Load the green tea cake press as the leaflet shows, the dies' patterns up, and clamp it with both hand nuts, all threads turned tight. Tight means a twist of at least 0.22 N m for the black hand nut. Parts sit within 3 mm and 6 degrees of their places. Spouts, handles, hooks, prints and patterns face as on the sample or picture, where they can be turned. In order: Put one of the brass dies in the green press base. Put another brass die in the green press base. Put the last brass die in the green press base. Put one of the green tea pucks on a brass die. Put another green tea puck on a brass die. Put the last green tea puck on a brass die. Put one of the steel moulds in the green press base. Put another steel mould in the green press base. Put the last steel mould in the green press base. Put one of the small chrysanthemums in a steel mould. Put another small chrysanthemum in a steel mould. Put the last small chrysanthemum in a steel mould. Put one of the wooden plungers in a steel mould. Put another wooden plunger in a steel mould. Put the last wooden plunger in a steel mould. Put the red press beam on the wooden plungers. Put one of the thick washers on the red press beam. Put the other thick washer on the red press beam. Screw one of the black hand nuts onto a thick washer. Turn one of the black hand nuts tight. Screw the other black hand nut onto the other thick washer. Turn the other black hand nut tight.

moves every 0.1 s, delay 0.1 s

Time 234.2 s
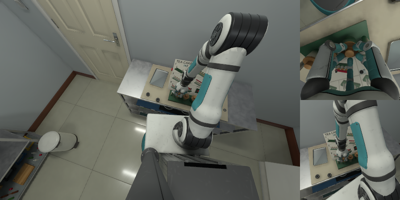C566 R559697357499600500503500600035t500474647i524492646m515521646r486521646l475493647e552542316

R501471498
R500474498m500499500
R500480499
R501487500
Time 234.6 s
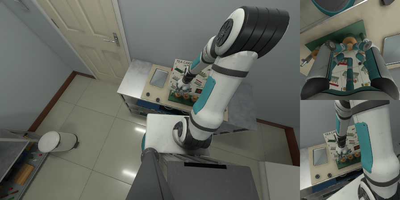C566 R559688357499600500503500600035t500475647i524492647m515521647r485520647l476492647e551536310

hold
hold
R500500499
hold
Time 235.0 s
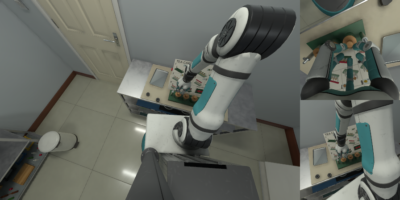C566 R559686358499600500503500600035t500475647i524492647m515520647r485520647l476492647e550535307

Rt500497501i505498502m501503501r498503501l496498502
Rt500481505i526492506m510515505r489515505l481494505
Rt500460506i550484503m524534505r476534505l442481501
Rt500448501i569478490m532544500r470542501l423475486
Rt500455495i558481483m528539495r472539495l434479479
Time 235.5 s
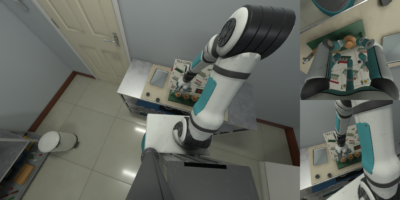C566 R559686358499600500503500600069t500456652i546485653m525534652r475534652l455485652e550535307

Rt500472493i537488483l462488480
Ri516495491l485495488
Ri511496492l493498494
Ri509497492
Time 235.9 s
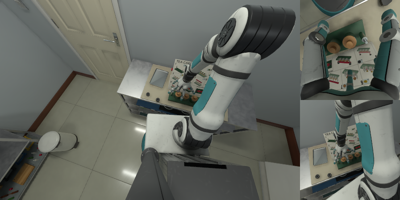C566 R559686358499600500503500600158t500411647i604466637m552572648r448571648l391465633e550535307

Ri506498495
R498492500t500509500m498497499r502498499
R494480503t500513501m496495500r504495500
R483473509500501499500t500512500m495492500r505492500
